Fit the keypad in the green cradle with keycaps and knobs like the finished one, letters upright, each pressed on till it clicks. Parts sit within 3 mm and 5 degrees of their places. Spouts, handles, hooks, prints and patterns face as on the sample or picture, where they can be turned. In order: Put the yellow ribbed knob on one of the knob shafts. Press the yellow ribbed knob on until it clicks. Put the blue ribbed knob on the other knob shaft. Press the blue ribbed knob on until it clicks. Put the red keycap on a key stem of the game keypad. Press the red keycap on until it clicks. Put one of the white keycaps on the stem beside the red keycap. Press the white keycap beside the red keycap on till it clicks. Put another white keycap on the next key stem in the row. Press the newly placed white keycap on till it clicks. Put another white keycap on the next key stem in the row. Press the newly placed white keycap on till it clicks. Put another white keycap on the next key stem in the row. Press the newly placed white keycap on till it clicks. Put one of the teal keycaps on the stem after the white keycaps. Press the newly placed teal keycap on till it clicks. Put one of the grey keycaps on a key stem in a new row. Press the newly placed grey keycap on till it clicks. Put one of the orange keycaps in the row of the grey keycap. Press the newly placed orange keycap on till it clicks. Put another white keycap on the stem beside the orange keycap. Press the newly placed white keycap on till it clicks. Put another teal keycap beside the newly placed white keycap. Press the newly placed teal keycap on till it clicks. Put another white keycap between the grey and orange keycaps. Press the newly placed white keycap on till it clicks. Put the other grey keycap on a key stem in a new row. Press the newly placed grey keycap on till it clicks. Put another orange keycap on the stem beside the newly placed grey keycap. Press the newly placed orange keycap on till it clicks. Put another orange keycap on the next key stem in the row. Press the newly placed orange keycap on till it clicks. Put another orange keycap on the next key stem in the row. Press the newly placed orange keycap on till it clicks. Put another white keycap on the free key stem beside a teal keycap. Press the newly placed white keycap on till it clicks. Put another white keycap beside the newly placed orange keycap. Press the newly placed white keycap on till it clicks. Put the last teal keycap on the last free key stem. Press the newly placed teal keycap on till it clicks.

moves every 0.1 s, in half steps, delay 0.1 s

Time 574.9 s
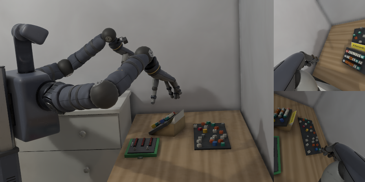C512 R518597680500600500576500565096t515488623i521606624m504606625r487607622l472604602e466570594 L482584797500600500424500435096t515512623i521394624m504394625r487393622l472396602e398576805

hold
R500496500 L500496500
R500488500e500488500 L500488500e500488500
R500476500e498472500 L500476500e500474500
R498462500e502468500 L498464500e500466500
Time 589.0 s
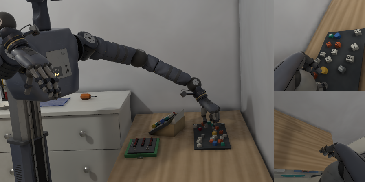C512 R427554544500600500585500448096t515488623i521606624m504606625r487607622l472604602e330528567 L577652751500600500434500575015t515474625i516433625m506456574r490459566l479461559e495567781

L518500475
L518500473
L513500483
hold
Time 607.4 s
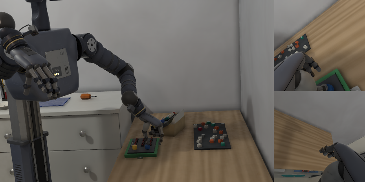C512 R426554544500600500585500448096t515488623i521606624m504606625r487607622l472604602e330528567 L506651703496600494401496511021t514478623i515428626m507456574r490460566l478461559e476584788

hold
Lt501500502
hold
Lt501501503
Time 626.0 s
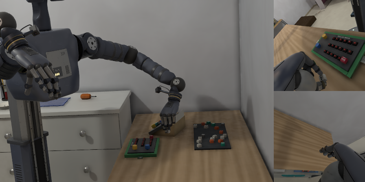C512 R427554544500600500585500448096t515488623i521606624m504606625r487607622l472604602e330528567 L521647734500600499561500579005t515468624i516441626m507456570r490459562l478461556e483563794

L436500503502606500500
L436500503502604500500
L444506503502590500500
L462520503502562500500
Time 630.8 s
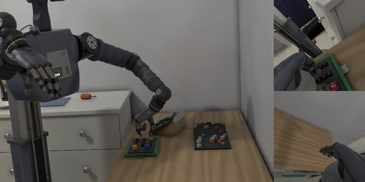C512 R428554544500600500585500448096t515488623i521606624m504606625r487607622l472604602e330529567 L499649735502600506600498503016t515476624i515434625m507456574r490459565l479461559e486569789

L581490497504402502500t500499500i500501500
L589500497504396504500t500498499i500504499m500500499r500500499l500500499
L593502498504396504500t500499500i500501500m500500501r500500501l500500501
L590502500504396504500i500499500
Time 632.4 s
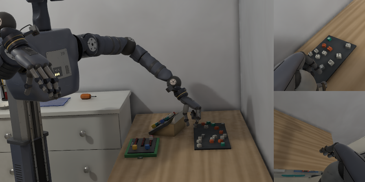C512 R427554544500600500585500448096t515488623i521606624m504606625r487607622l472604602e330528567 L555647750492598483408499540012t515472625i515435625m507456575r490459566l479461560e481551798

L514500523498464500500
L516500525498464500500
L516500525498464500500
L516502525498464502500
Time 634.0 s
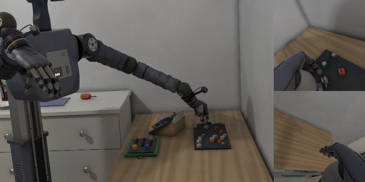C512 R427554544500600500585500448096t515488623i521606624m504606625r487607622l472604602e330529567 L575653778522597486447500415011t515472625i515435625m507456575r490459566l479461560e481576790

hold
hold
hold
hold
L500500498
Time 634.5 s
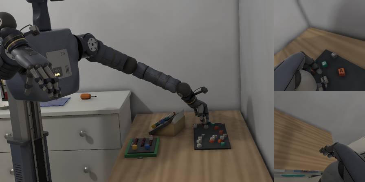C512 R427554544500600500585500448096t515488623i521606624m504606625r487607622l472604602e330529567 L575653777522597486447500415011t515472625i515435625m507456575r490459566l479461560e481576790

hold
hold
L500510500
L500520498
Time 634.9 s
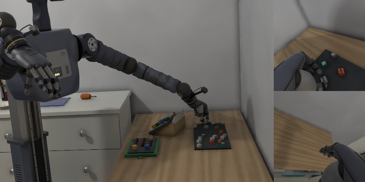C512 R427554544500600500585500448096t515488623i521606624m504606625r487607622l472604602e330529567 L575654777522597486447500415011t515472625i515435625m507456575r490459566l479461560e481576789

L500524498
L500520500
L498512500
L500504502
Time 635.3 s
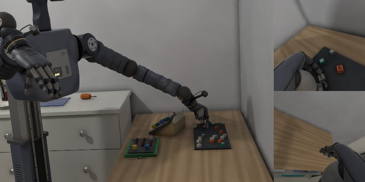C512 R427554544500600500585500448096t515488623i521606624m504606625r487607622l472604602e330529567 L575658777521597486447500416011t515472625i515435625m507456575r490459566l479461560e481579788

hold
hold
Lt500495500i500503501
hold
Lt500495500i500505500
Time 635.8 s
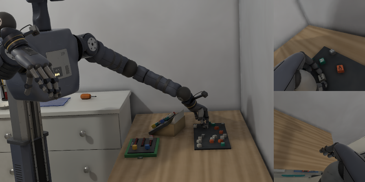C512 R427554544500600500585500448096t515488623i521606624m504606625r487607622l472604602e330529567 L575659777522597486447500415009t515470625i515436626m507456575r490459566l479461560e481579787

Lt500495500i501507500
Lt500498499i501504499
Lt500496498i501505498m500500498r500500498l500500498
L500496500m500500497r500500497
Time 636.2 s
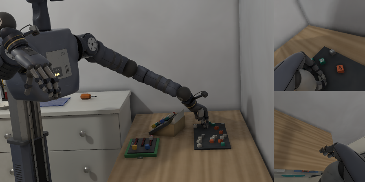C512 R427554544500600500585500448096t515488623i521606624m504606625r487607622l472604602e330529567 L575658777522597486447500415005t515468625i516439626m507456575r490459566l479461560e481579787

L500478500m500500497l500500497
L498458498500506500500m500500497r500500497
L487448485500528500500
L475448468500556500500e490408549
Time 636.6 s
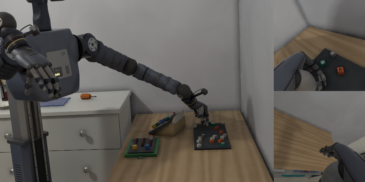C512 R427554544500600500585500448096t515488623i521606624m504606625r487607622l472604602e330529567 L575653776521597485443500418005t515468624i516440625m507456571r490459563l478461557e480572792

L466466451500580500500e492396544
L461490444500592500500
L466502453498576500500
L479500468498554502500
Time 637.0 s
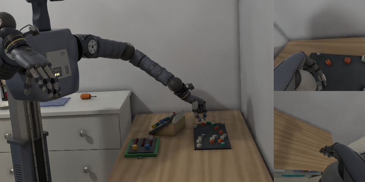C512 R427554544500600500585500448096t515488623i521606624m504606625r487607622l472604602e330529567 L567647766510597477407501463005t515468624i516440625m507456570r490459562l478461557e480555799

L484500475498542502500
L484500477498540500500
L482500476500538500500
L486500481500534500500
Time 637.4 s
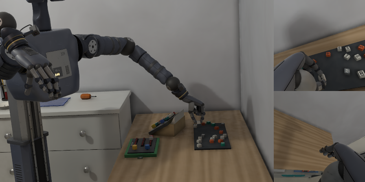C512 R427554544500600500585500448096t515488623i521606624m504606625r487607622l472604602e330529567 L562647760501597474400500495005t515468624i516440625m507456570r490459562l478461557e480552799

L487500483500530500500
L489500483500528500500e506494497
Re500492502 L489500483500528500500t501496499i500503499m500500499l500499499
L489498483500528500500
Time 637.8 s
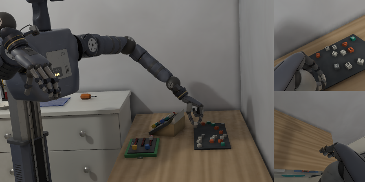C512 R427554544500600500585500448096t515488623i521606624m504606625r487607622l472604602e330528567 L560647756496597475401500517005t515468624i516439625m507456570r490459562l478461556e481551798

L485502483500528500500
L488500481500528500500
L486500479500532500500
L479500466500552500500
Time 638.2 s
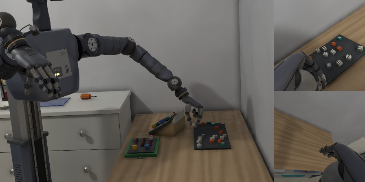C512 R427554544500600500585500448096t515488623i521606624m504606625r487607622l472604602e330528567 L557647753490597476407500537005t515468624i515439625m507456569r490459562l478460556e481553798

L470500453500574500500
L461500444498588500500
L455500444498598500500
L446500447500602500500
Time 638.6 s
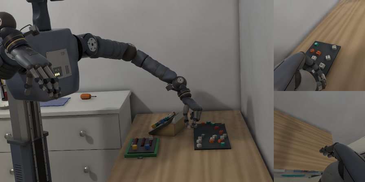C512 R427554544500600500585500448096t515488623i521606624m504606625r487607622l472604602e330528567 L549647743479597484442501581005t515468624i515439625m507456569r490459562l478460556e483565793

L442500455502604500500
L435500462502604500500e536534453
L430498470500604502500e530522458
L424498478500604502500e525518464
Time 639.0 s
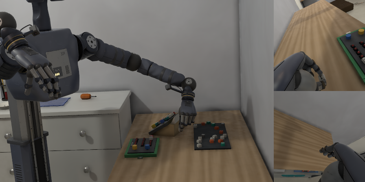C512 R427554544500600500585500448096t515488623i521606624m504606625r487607622l472604602e330528567 L536647734475597503515500599005t515468624i515439625m507456569r490459562l478460556e489573784

L419500483502604500500e518514471
L419500487502604500500e514510477
L419500489502604500500e512510481
L417502487502602500500e509512483
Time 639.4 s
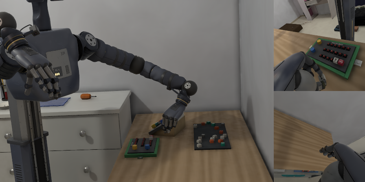C512 R427554544500600500585500448096t515488623i521606624m504606625r487607622l472604602e330528567 L519647731485597520580500560005t515468624i515439625m507456569r490459562l478460556e492575779

L417502489502602500500
L434510492500582502500
L458522494500552502500
L478524498502524500500
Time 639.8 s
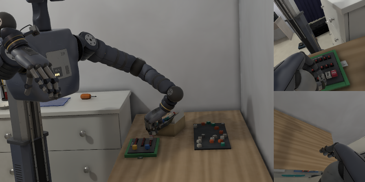C512 R427554544500600500585500448096t515488623i521606624m504606625r487607622l472604602e330528567 L504648729501597525600500497005t515468624i515439625m507456569r490459562l478460556e493579776

L492512501502508500500
hold
L500500500
hold
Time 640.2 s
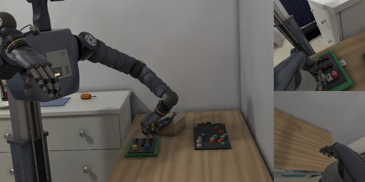C512 R427554544500600500585500448096t515488623i521606624m504606625r487607622l472604602e330528567 L503651729502597526600500490005t515468624i515439625m507456569r490459562l478460556e493580775

L500504500
L502510500
L502514500
L500512500
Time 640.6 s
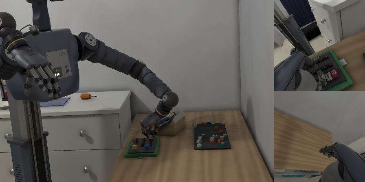C512 R427554544500600500585500448096t515488623i521606624m504606625r487607622l472604602e330528567 L503652729502597526600500491005t515468624i515439625m507456569r490459562l478460556e493580775

L498510500
L498510500
L500508500
hold
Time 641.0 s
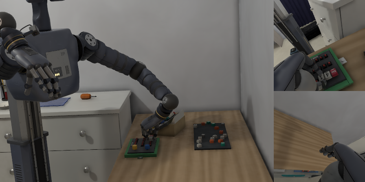C512 R427554544500600500585500448096t515488623i521606624m504606625r487607622l472604602e330528567 L503655729502597526600500491005t516468624i515439625m507456569r490459562l478460556e493581774

hold
Lt500498500i500503500
L500500502498500500500t500499500i500501500
Lt500501500i500499500
Lt500502500i500498500
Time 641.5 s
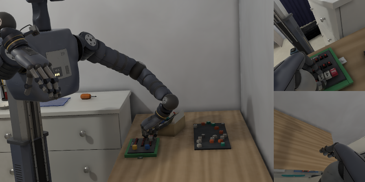C512 R427554544500600500585500448096t515488623i521606624m504606625r487607622l472604602e330528567 L503654729502597525600500491006t515468624i515438626m507456569r490459562l478460556e492581775

L500500500t500504500i500497500
L500498500t500505500i500495500
L500488500t500508500i500492499m500500502r500500502l500500502
L498480500m500501503l501501503
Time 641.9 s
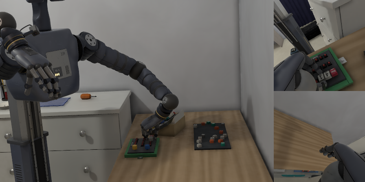C512 R427554544500600500585500448096t515488623i521606624m504606625r487607622l472604602e330528567 L503654729502597525600500491013t515473624i515434626m507456569r490459562l478460556e492581775

L492478501494500499500m499501503r500500502
L486482503486500501500m499500503r500500502l500500501
L478488504482500500500l500500501
L474496504480500500500r500500502
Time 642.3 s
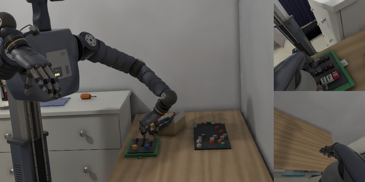C512 R427554544500600500585500448096t515488623i521606624m504606625r487607622l472604602e330528567 L501650729502598519600500491020t515478624i515429625m506457573r490459565l479460559e491577780

L476502504480500500500
L482508502484500501500
L490514501490500501500
L496518502
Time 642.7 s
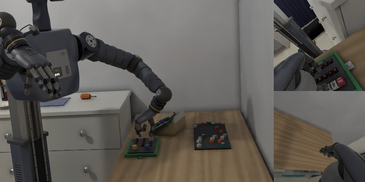C512 R427554544500600500585500448096t515488623i521606624m504606625r487607622l472604602e330528567 L496651730502600506600499491020t515478624i515428625m506457574r490459566l479461559e488573785

L500520502
L498524502
L498530504
L498534504t499502501
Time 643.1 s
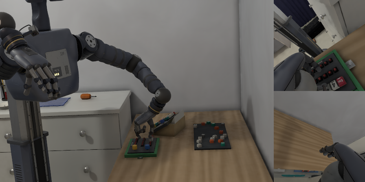C512 R427554543500600500585500448096t515488623i521606624m504606625r487607622l472604602e330528567 L496652729504600505600497491020t516477623i515428625m506457574r490459566l479461559e488574785

L498536506
Lt498502502
hold
Lt498502502
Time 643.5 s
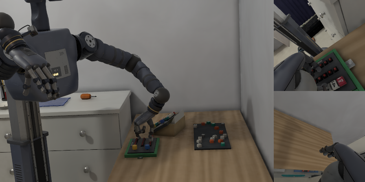C512 R426555543500600500585500448096t515488623i521606624m504606625r487607622l472604602e330528567 L496652729506600504599495491020t516477623i515428625m506457574r490459566l479461559e488573785

L498532506t498500502i499502501
L498514506t499499501i500503500
L504492504501496510500t499498501i500505500
L528476500499474508500t499495500i500505500
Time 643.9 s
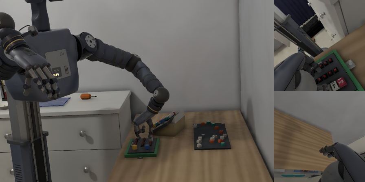C512 R427555544500600500585500448096t515488623i521606624m504606625r487607622l472604602e330528567 L496652730504600505600497492019t515477625i515431625m506457574r490459566l479461559e488573786

L554466497500448504500t500495500
L577476492498422504500t500497499i500503499r500500499
L593490492498404502500t500496499i500504499m500500498r500500498l500500498
L603498493498398500500t500499500i500502500m501500500r499500500l500501500
